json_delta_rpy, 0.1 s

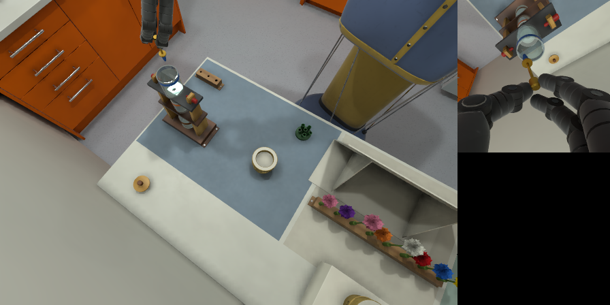R 760 -323 422, 45 -3 -89, 37 92 15, 0, tips 0 -12 176, 15 15 179, -15 6 176. Base. Camera 885 101 782, -18 -27 -94, -76 65 -4

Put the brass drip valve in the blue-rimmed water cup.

{"arm": {"position": {"x": 2.7, "y": -0.3, "z": -12.8}, "rotation": {"roll": 1.6, "pitch": -0.3, "yaw": -0.5}}}
